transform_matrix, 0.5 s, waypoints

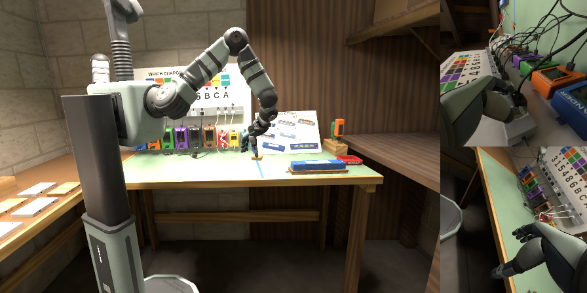R 331 -378 176, 0 0 -100, 43 90 0, 76, tips 13 -5 104, 18 83 105, 3 84 105, -10 84 102. L 493 509 290, 59 32 -74, -50 87 -2, 20, tips 13 -23 104, 20 -55 106, 5 -55 104, -9 -36 47. Base. Camera -497 -771 447, 81 53 -25, 54 -84 -5
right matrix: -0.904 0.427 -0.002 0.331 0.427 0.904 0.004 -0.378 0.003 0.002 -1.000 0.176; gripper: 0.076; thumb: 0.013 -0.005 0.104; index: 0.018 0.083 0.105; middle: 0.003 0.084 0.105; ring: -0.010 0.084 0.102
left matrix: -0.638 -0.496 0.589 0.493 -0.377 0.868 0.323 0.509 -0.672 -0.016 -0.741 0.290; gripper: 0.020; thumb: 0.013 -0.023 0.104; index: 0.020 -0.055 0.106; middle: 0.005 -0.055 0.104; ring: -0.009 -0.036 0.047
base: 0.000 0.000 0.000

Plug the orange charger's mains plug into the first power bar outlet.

right matrix: -0.905 0.426 -0.001 0.332 0.426 0.905 0.005 -0.378 0.003 0.005 -1.000 0.175
left matrix: -0.643 -0.492 0.587 0.496 -0.363 0.871 0.331 0.511 -0.674 0.000 -0.739 0.291; gripper: 0.004; thumb: 0.015 -0.051 0.092; index: 0.018 -0.039 0.099; middle: 0.005 -0.043 0.099; ring: -0.009 -0.035 0.048
base: 0.000 0.000 -0.001
